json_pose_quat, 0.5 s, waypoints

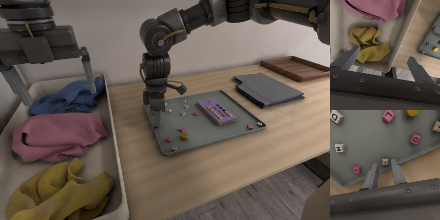R 534 -289 42, 0 0 -100, -76 65 0, 29. L 550 -35 252, 0 0 -100, -36 -93 0, 110. Camera 192 21 423, 56 -58 -59, -71 -70 1
{"right": {"position": [0.534, -0.289, 0.042], "rotation": [0.000, 0.420, -0.908, 0.001], "gripper": 0.029}, "left": {"position": [0.550, -0.035, 0.252], "rotation": [0.001, -0.983, 0.184, 0.001], "gripper": 0.110}}

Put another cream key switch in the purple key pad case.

{"right": {"position": [0.533, -0.291, 0.019], "rotation": [0.000, 0.423, -0.906, 0.001]}}
